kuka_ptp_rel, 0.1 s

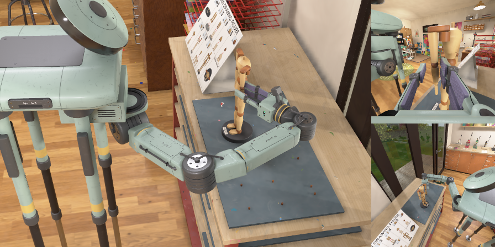R joints 58 98 -84 85 9 103 -82, 612 38 256, -67 75 0, 75 67 -1, 32. Torso joints 619. Base. Camera 353 -1294 1293, 4 75 -66, 100 -4 1

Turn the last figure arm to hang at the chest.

PTP_REL {A1 0.66, A2 -0.02, A3 0.08, A4 0.59, A5 -0.07, A6 -0.94, A7 -0.02}
